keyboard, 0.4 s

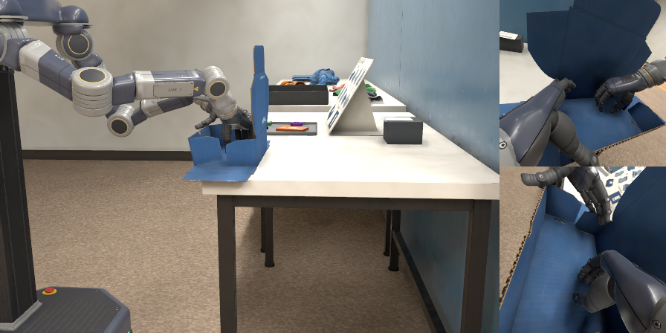R -45 293 1507, 0 100 -1, 53 0 85, 23, tips 15 28 125, 21 66 125, 4 66 125, -13 66 121, -28 69 109. L -81 237 1643, -9 58 -81, -98 9 17, 96, tips 17 37 106, 21 -129 107, 4 -130 109, -11 -130 105, -31 -124 85. Base. Camera 1090, 0 21 98, 100 1 0

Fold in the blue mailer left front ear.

R> x2 L> d11 r3 s17 q14 j1 ring -2 0 0 little 0 -1 -1
